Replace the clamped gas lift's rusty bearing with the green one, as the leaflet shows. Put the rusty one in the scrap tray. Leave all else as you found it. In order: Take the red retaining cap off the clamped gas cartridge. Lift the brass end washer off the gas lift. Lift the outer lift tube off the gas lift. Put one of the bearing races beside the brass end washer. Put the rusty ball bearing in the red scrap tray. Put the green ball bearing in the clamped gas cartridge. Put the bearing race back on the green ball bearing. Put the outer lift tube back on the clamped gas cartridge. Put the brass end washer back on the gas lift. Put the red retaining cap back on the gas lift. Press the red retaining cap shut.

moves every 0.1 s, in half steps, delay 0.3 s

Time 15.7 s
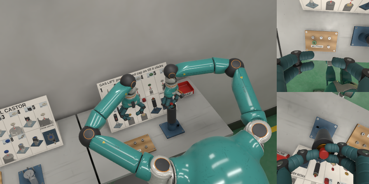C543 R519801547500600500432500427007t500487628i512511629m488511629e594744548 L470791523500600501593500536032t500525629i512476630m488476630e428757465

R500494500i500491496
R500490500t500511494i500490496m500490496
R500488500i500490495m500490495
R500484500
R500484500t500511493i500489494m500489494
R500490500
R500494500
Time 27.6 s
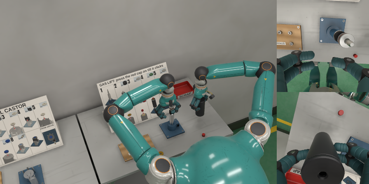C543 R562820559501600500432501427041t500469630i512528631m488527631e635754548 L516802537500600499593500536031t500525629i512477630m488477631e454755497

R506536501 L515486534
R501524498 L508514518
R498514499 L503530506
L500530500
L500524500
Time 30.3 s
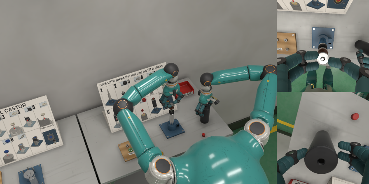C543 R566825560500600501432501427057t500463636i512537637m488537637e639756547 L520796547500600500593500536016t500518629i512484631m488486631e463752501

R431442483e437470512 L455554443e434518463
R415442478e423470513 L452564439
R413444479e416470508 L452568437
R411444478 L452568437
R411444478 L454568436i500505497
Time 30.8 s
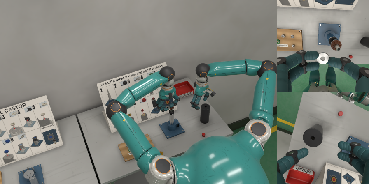C543 R555808557501600500432501427057t500463636i512537637m488537637e627748548 L512800536500600500593500536016t500518629i512484631m488486630e449755493

R409454477 L453568438
R406468475 L453566438
R415490478 L453566438498500499500
R437510484 L452566437
R464518490 L453566438e458520433
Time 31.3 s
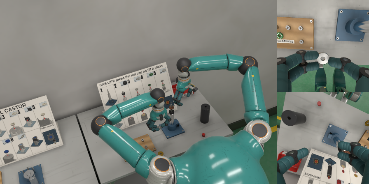C543 R533795551501600500432501427057t500463636i512537637m488537637e607742548 L500817521500600500593500536016t500518629i512484631m488486630e436763482

R486512496 L455566439e464514432
L461558444
L468544456
L480526474
L492512490
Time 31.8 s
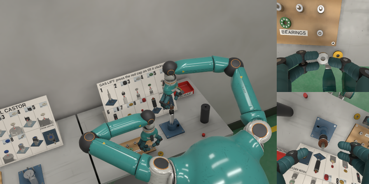C543 R519796547501600500432501427057t500463636i512537637m488537637e593742547 L486837502500600500593500536016t500518629i512484631m488486630e423770461

hold
hold
L500498500
hold
R500504500t500502497i500495494m500495494 L500502500
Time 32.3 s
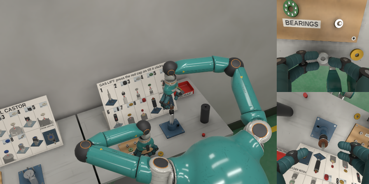C543 R519796547501600500432501427057t500463636i512537637m488537637e593742547 L483842498500600500593500536016t500518629i512484631m488486630e421771457

R500522500t500512493i500488494m500488494 L498516499
R500542500i500488495m500488495 L499528497
R500544500i500490498m500490498 L499528497
R502534501 L500520500
R500516500t500502500 L500510500
Rt500504500i500500499m500500499
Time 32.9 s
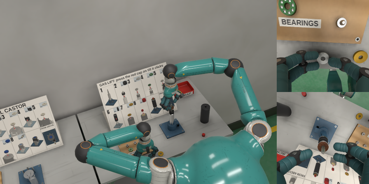C543 R519802547501600500432501427036t500473630i512526631m488526631e593744548 L483846497500600500593500536016t500518629i512484631m488486630e421773457

Rt500503500i500499500m500499500
R500500500
Rt500502500i500496500m500496500 Lt500496498i500504498m500502500
Rt500504500i500495500m500495500 Lt500499499i500501499m500501500
Ri500495500m500495500 Lt500501500i500499500m500499500
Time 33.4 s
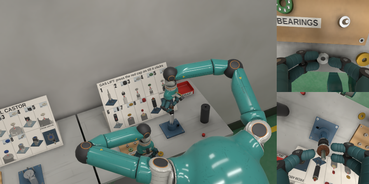C543 R519805547501600500432501427027t500477629i512522631m488522630e594746549 L483848497500600500593500536016t500518629i512484631m488486630e421774458

Rt500503500i500495500m500495500 Lt500503500i500498500m500498500
Rt500503500i500495500m500495500 Lt500504500i500496500m500496500
Rt500503500i500498500m500495500 Lt500504500i500495500m500493500
Rt500499499i500499499m500500499 Lt500502500
Rt500501498i500498498m500498498
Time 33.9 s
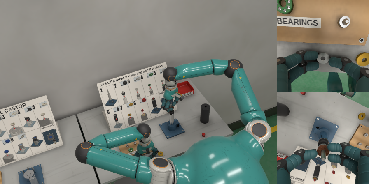C543 R519805547501600500432501427017t500481630i512516631m488516631e594746549 L483848497500600500593500536020t500521629i512482631m488484631e421774458

Rt500503498i500496498m500497498
Rt500504498
R500496500t500505498i500495498m500495498 L500496500
R499476502t500504499 L499478502
R499454502i500494498 L494460506
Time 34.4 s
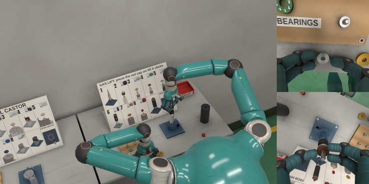C543 R519805547501600500432501427017t500482629i512516631m488515630e594746549 L482848497500600500593500536027t500523629i512479631m488479631e421774458

R502440501 L472460520
R504442505 L444468539
R516466524502500501500e517482494 L428474551
R529494545505502503500 L425478553
R545520566509502505500 L436482546
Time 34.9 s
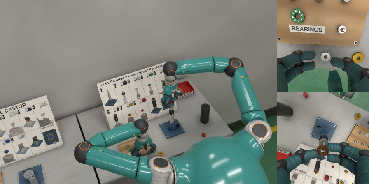C543 R519794548500600500431501427016t500481630i512515631m488514630e594742546 L476840502500600500593500536027t500523629i512479631m488479631e421770454

R556538577509502505500 L454488531
R561544582509502505500 L476494516
R559546581511500504500 L492498505
R558546583511500504500
R558544583511502504500
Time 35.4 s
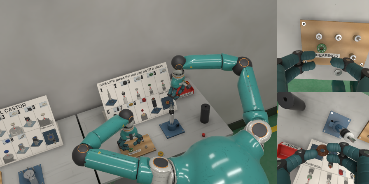C543 R530798563497600506430502428016t500481630i512515631m488514630e604743549 L462836512500600500593500536027t500523629i512479631m488479631e420769451

R555546584511502504500
R550548585513502505500
R535550590513502505500
R517550594510502506500e497528510
R496552593510502506500
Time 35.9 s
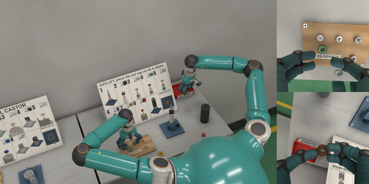C543 R545810586493598516429506429016t500481630i512515631m488514630e618752551 L462836512500600500593500536027t500523629i512479631m488479631e420769450

R482554594511502504500
R473554593511502504500
R469550588511500504500
R473540573510500503500
R479530551507502504500
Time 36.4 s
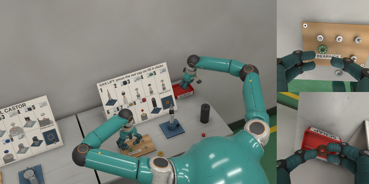C543 R546824612488596526428510431016t500481630i512515631m488514630e616761555 L462836512500600500593500536027t500523629i512479631m488479631e420769451

R487516525
R495504509
Rt500505497m500497499
hold
R498502499 L499502502
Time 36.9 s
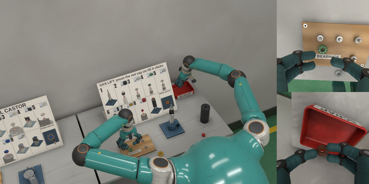C543 R541832626486594531427511433016t500481630i512515631m488514630e603771557 L462836512500600500593500536027t500523629i512479631m488479631e420769451

R499516497 L498516503
R498534496 L499530506e500504507
R499544497 L500534504
R500544500500498500500 L501532503
R501540498 L501528498
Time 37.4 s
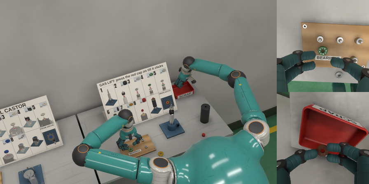C543 R541836626486594531427511433016t500481630i512515631m488514630e603772557 L462839512500600500593500536027t500523629i512479631m488479631e420770452

R498528499 L501520498
R498516499 L500510500
L500504500
hold
hold
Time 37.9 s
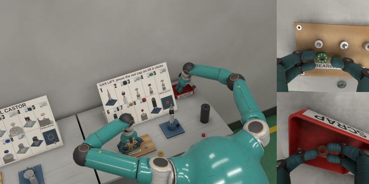C543 R540845626486594531427511432016t500481630i512515631m488514630e603776557 L462845513500600500593500536027t500523629i512479631m488479631e420772453

Rt500504498i500496498m500498499 Lt500494500i500504500m500504500
Rt500501499i500499499m500499499 Lt500493500i500505500m500505500
Rt500499500i500501500m500501500 Li500505500m500505500
Rt500498500i500502500m500502500 Lt500497500i500505500m500505500
Rt500496500i500504500m500504500 Lt500498500i500505500m500505500
Rt500496500i500506500m500507500 Lt500502499i500501499m500501499
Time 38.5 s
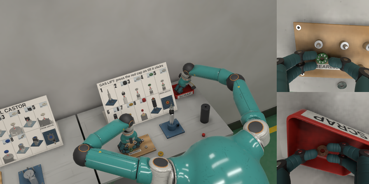C543 R540845626486594531427511432016t500481630i512515631m488514630e602777557 L462845513500600500593500536017t500517629i512483631m488483631e420772453

Lt500499498i500502498m500502498
Rt500499500 Lt500497497i500503498m500503498
hold
Lt500495498i500504499m500504499
R500496500 L500496500
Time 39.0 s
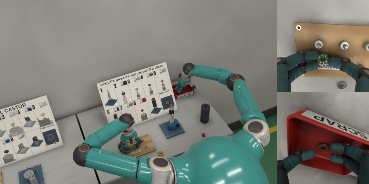C543 R540845626486594531427511432027t500477630i512521631m488521630e602777557 L462845513500600500593500536016t500518629i512485630m488485630e420772453

R500478500 L500476500
R500456500 L502452501t500494498
R500442500 L516440512i500505498
R502440497498500499500 L533438522
R508442479497500498500 L552436533
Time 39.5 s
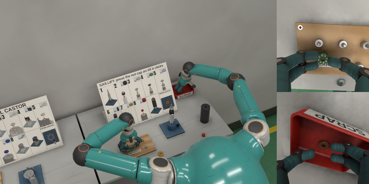C543 R540840626486594531427511432028t500477630i512522631m488522630e603774557 L462840513500600500593500536016t500518629i512485631m488485631e420770452

R514444457493500496500 L567432540e528480567
R520442438491498495500 L574430544e533476573
R524438428489498496500e544450489 L574430544e540474574
R526438425487498495500e541450485 L572428543e545472573
R524440424487498495500 L572428543e553468571
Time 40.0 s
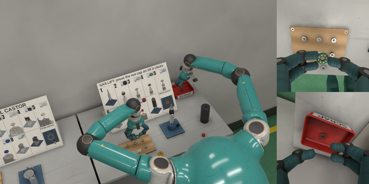C543 R543826619488595528428511432028t500477630i512522631m488522630e607767556 L475824520500600500593500536016t500517630i512484631m488485631e424766462

R527450419487498495500 L574430544e555468565
R532460414485498494500 L574430544e563464563
R534480411485500494500 L572430543
R538502408486500492500 L573434545
R538516408488498493500 L580450550
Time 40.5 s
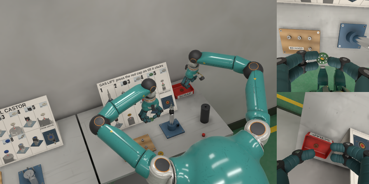C543 R550810598492598518430507429028t500477630i512522631m488522630e620755552 L494804532500600500593500536016t500517630i512484631m488485631e437758482

R538526411487498495500 L584474550502500501500
R537532413487498495500 L569500541
R535532416487498495500e536502486 L548514528
R529524431489498496500e529498487 L524514514
R520516451492500498500
